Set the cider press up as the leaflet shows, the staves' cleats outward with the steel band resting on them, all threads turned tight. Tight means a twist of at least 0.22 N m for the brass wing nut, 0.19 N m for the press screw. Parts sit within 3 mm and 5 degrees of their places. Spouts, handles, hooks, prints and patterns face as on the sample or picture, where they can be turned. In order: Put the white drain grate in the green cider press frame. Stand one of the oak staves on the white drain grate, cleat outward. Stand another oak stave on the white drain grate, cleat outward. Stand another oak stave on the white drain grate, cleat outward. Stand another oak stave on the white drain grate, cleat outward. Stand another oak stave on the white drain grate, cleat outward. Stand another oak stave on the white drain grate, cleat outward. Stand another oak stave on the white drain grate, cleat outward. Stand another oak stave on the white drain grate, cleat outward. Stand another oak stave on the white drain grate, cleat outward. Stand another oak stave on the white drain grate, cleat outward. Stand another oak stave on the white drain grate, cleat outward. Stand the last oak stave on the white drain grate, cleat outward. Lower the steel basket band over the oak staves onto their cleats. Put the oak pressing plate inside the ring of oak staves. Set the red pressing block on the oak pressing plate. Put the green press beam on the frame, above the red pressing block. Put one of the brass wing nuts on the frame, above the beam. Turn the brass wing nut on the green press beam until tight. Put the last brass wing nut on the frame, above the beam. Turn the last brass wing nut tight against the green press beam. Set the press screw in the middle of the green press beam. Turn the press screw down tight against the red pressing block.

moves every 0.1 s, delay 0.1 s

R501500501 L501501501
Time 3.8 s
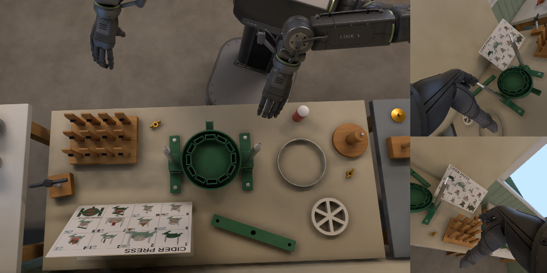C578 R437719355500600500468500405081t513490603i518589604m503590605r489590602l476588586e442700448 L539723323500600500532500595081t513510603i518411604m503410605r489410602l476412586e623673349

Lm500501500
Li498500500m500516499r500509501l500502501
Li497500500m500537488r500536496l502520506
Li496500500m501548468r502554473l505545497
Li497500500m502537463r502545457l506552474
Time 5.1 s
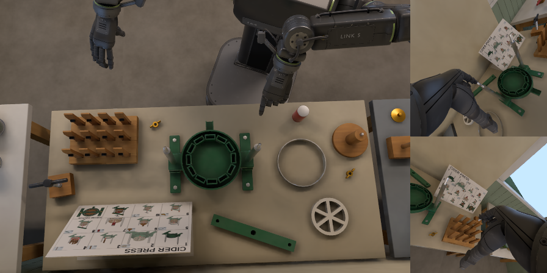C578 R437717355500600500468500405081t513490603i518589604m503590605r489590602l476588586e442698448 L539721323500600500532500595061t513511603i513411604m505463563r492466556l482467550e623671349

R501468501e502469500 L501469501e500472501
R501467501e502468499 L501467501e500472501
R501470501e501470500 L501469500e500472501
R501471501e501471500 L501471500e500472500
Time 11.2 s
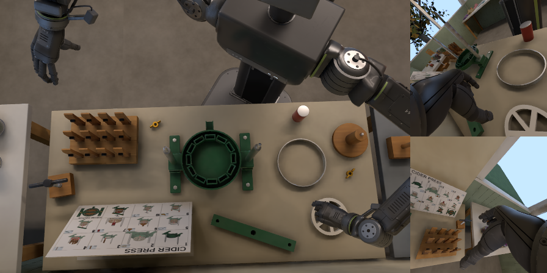C578 R415691332500600500450500413081t513490603i518589604m503590605r489590602l476588586e437673423 L599793247500600501581501441038t513495605i512427605m505463562r492466556l482467550e644712283

L539559487499529500500
L525550491499521500500
L513540496499513499500
L505526498499507499500
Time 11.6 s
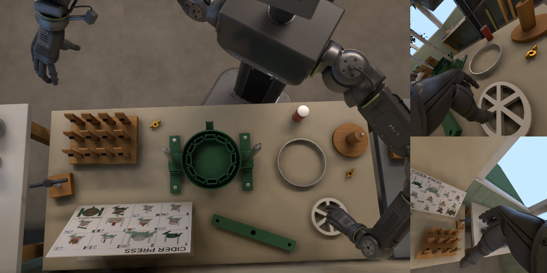C578 R415691332500600500450500413081t513490603i518589604m503590605r489590602l476588586e437673423 L611811243499600501560501420038t513495605i512427605m505463562r492466556l482467550e633720274

hold
L500505500
hold
hold
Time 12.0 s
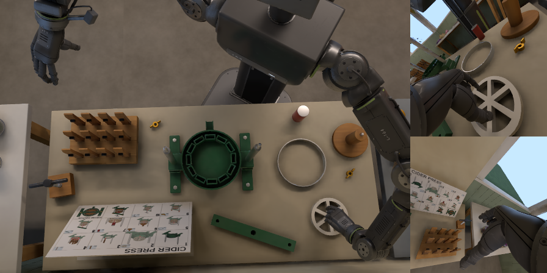C578 R415691332500600500450500413081t513490603i518589604m503590605r489590602l476588586e437673423 L612816242500600501557501418038t513495605i512427605m505463562r492466556l482467550e631722273

hold
L500511502
L501521503e495514502
L501528503e492522502
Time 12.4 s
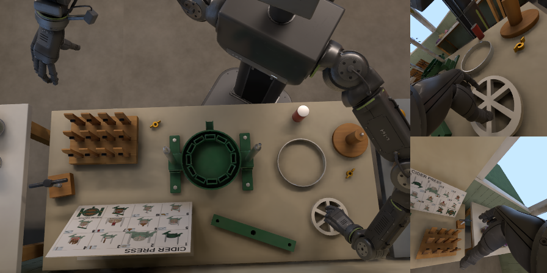C578 R415691332500600500450500413081t513490603i518589604m503590605r489590602l476588586e437673423 L612818243500600500557500418038t513495605i512427605m505463562r492466556l482467550e630724273

L501528502e489522500
L501521501
L500512501499499500500
hold
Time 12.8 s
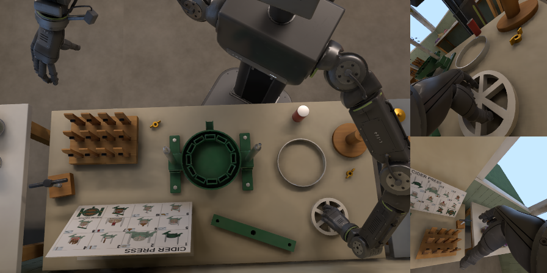C578 R415691332500600500450500413081t513490603i518589604m503590605r489590602l476588586e437673423 L612826243500600500557500418038t513495605i512427605m505463562r492466556l482467550e627730273

hold
L501501500500500500500
hold
hold
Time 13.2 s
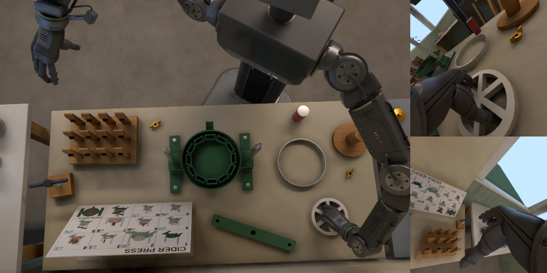C578 R415691332500600500450500413081t513490603i518589604m503590605r489590602l476588586e437673423 L612826243500600500557500418038t513495605i512427605m505463562r492466556l482467550e627730273

L500500501
hold
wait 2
Lt500495500i500505500
hold
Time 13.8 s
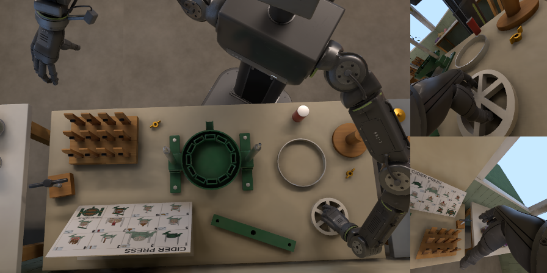C578 R415691332500600500450500413081t513490603i518589604m503590605r489590602l476588586e437673423 L612826243500600500557500418037t513495605i512427605m505463562r492466556l482467550e627730273

Lt500495500i500505500
Lt500496500i500505500
Lt500496500i500505500
Li500505500
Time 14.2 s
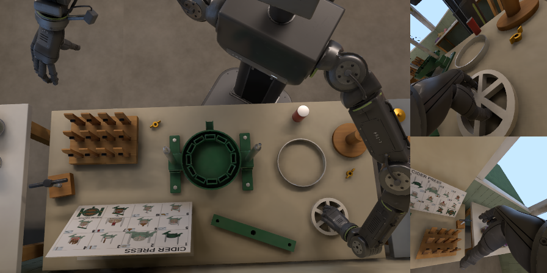C578 R415691332500600500450500413081t513490603i518589604m503590605r489590602l476588586e437673423 L612826243500600500557500418028t513489605i512434605m505463562r492466556l482467550e627730273

Lt500496500i500505500
Lt500496500i500505500
Lt500496500i500505500
Lt500496500i500505500
Lt500499500i500501500
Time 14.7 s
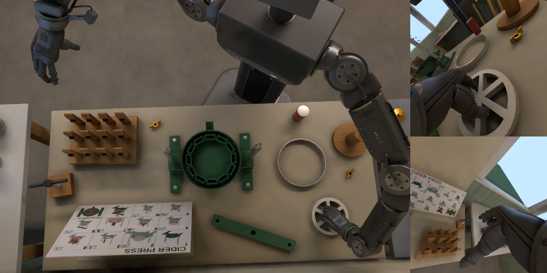C578 R415691332500600500450500413081t513490603i518589604m503590605r489590602l476588586e437673423 L612826243500600500557500418021t513485605i512440606m505463562r492466556l482467550e627730273

Lt500494499i501506499m500500499r500500499
Lt501488498i502512497m500500497r500500497l501500498
Lt501484497i502515496
Lm500500497
Lt501484496i502515496m500500497r500500498l501500498
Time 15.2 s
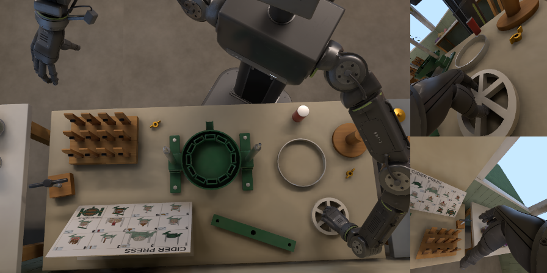C578 R415691332500600500450500413081t513490603i518589604m503590605r489590602l476588586e437673423 L612826243500600500557500418018t513483604i513442605m505463559r492466553l482467548e627730273

Lr500500498
Lt501485497m500500497r500500498l500500498
Lr500500498l500500498
hold
Li501516496m500500498r500500498l500500498
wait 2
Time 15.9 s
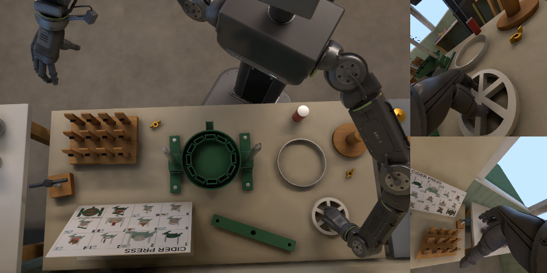C578 R415691332500600500450500413081t513490603i518589604m503590605r489590602l476588586e437673423 L612826243500600500557500418017t513483604i513442605m505463555r492467550l482467545e627730273

Lt502484496m500499498r500499499l500499499
hold
hold
L500489500
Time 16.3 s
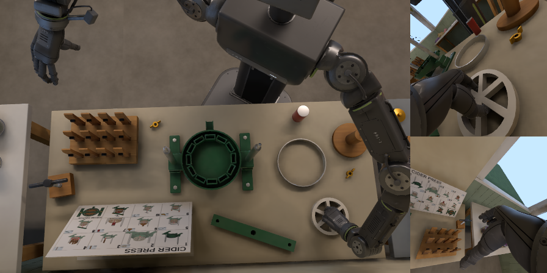C578 R415691332500600500450500413081t513490603i518589604m503590605r489590602l476588586e437673423 L612826243500600500557500418018t513482604i512442605m505462553r492466548l482466544e627730273

L499477501t501484496r500499499l500499499
L492468503500501500500
L481466506500503500500
L462466511500506500500
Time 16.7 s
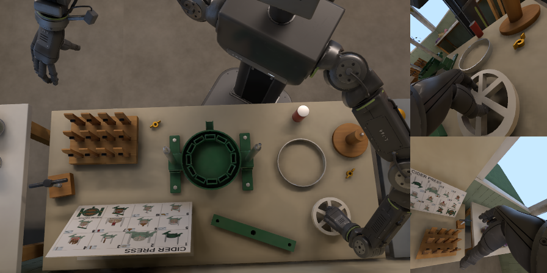C578 R415691332500600500450500413081t513490603i518589604m503590605r489590602l476588586e437673423 L610817244500600500556500417018t513482604i512442605m505462553r492465547l482465543e632724274

L444466516500508500500t500484496i503516495r499499499
L430468521500510501500e497484495
L423469523500510501500e487487488
L420472524501511501500
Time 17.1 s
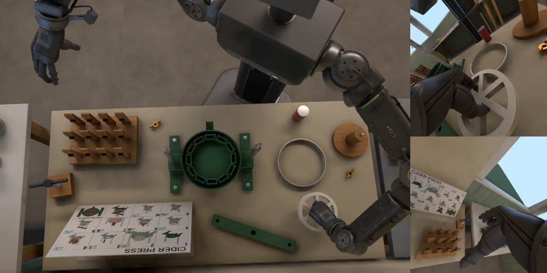C578 R415691332500600500450500413081t513490603i518589604m503590605r489590602l476588586e437673423 L589807249500600499548499412018t513482604i513442605m505462553r491464547l482465543e633718273

L419474525501511500500
L418476525501511500500
L418477526500511501500e456495477
L418478528500510501500e449495477
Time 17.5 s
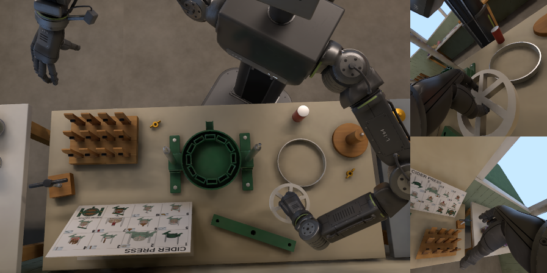C578 R415691332500600500450500413081t513490603i518589604m503590605r489590602l476588586e437673423 L563798256501600500537500407018t513482604i513442605m505462553r491464547l482465543e622717266

L419478529500510501500e445495479
L420480532501511501500e440498482
L420482535501511501500e434497485
L422485540501511501500
